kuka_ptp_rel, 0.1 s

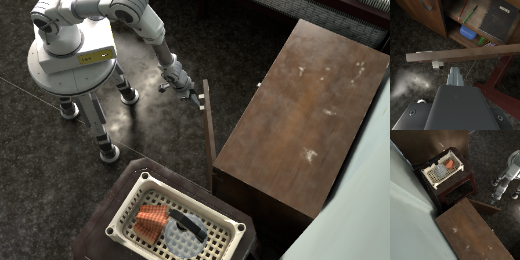R joints -53 56 5 114 -7 -9 -8, 270 424 464, 12 32 -94, 94 -35 0, 0. Torso joints 35. Camera 1090 240 1987, -42 9 -90, 26 97 -3

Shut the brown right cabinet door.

; hold
